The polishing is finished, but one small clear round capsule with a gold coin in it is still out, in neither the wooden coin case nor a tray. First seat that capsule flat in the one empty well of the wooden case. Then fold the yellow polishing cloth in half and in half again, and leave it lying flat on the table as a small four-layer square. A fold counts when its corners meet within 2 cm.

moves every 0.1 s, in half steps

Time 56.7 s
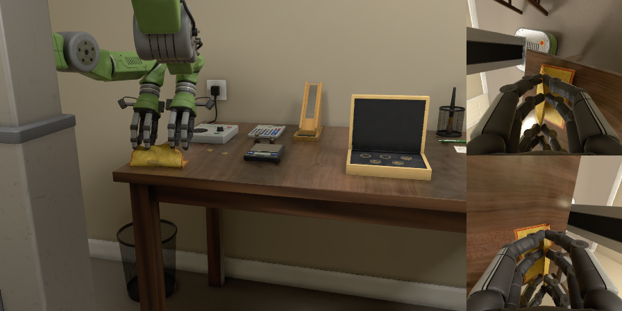C516 R461575547491587451488450414000t518496647i518507647m482506647r482492648e468503502 L434576551490586451508550586000t518503646i518492648m482494647r482508648e404508514

hold
hold
hold
hold
hold
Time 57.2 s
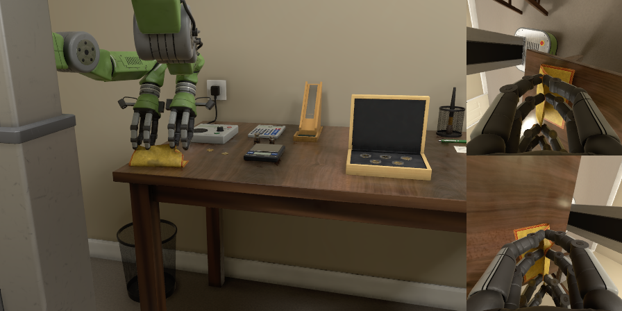C516 R461575547491587451488450414000t518496647i518507647m482506647r482492648e468503502 L434576551490586451508550586000t518503646i518492648m482494647r482508648e404508514

hold
hold
hold
hold
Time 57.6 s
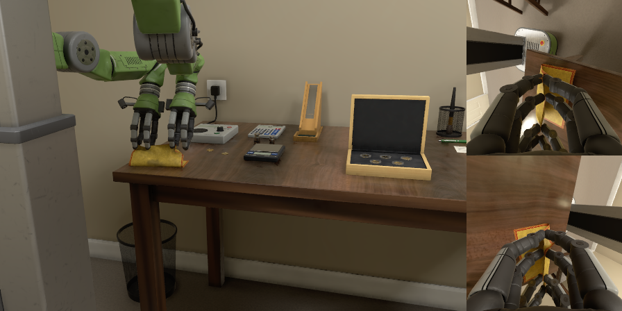C516 R461575547491587451488450414000t518496647i518507647m482506647r482492648e468503502 L434576551490586451508550586000t518503646i518492648m482494647r482508649e404508514

hold
hold
hold
hold
